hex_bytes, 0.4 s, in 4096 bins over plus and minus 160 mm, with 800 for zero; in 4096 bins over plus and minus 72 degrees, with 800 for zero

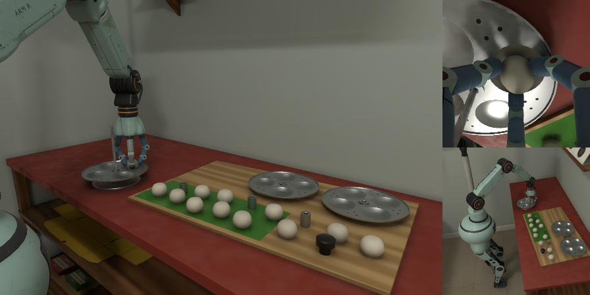R -288 311 984, 0 100 -1, 96 0 -27, 33, tips 0 -24 146, 21 12 146, -22 12 146. Base. Camera 362, 0 26 97, 100 1 0

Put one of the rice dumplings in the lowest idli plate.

800800800800800800B1D8007B880484F8278057C7823803800800800
